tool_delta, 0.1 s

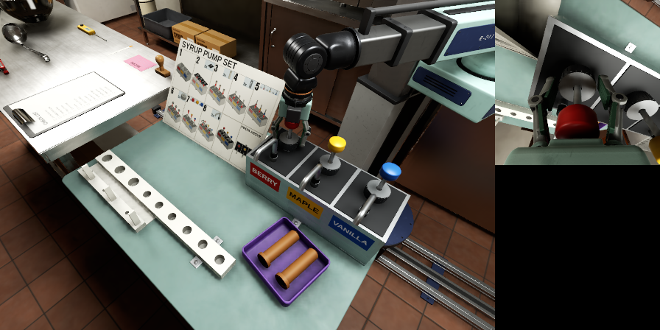R 121 479 523, 0 100 0, 97 0 -22, 61. Base. Camera 634, 1 75 66, 100 -2 0

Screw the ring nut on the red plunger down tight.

R500500500500500508479 B500500500
